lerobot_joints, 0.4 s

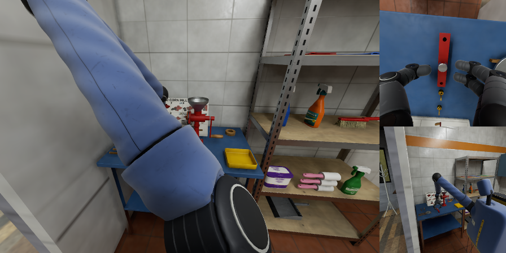R joints 134 13 112 117 40 25 127, 426 -752 48, -2 0 -100, 98 18 -2, 48, tips 0 -36 160, 15 35 163, -15 35 163. Torso joints 504. Base. Head -75 25. Camera 78 -96 552, 23 -87 -43, -97 -26 0
{"j1.pos": 134.4, "j2.pos": 13.5, "j3.pos": 112.3, "j4.pos": 116.5, "j5.pos": 40.3, "j6.pos": 25.4, "j7.pos": 126.9, "grip.pos": 32, "thumb_x.pos": 0.0, "thumb_y.pos": -35.7, "thumb_z.pos": 160.3, "index_x.pos": 15.2, "index_y.pos": 35.2, "index_z.pos": 162.9, "middle_x.pos": -15.2, "middle_y.pos": 35.1, "middle_z.pos": 162.9, "t1.pos": 504.3, "forward.pos": 0.0, "left.pos": 0.0, "turn_left.pos": 0.0, "pan.pos": -74.9, "tilt.pos": 25.3}

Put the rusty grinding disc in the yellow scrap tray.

{"j1.pos": 125.6, "j2.pos": 8.0, "j3.pos": 111.4, "j4.pos": 104.9, "j5.pos": 35.4, "j6.pos": 45.6, "j7.pos": 133.0, "grip.pos": 66, "thumb_x.pos": 0.0, "thumb_y.pos": -63.7, "thumb_z.pos": 177.1, "index_x.pos": 15.2, "index_y.pos": 61.7, "index_z.pos": 178.2, "middle_x.pos": -15.2, "middle_y.pos": 61.6, "middle_z.pos": 178.3, "t1.pos": 504.2, "forward.pos": -0.1, "left.pos": 0.0, "turn_left.pos": 0.0, "pan.pos": -74.8, "tilt.pos": 25.3}
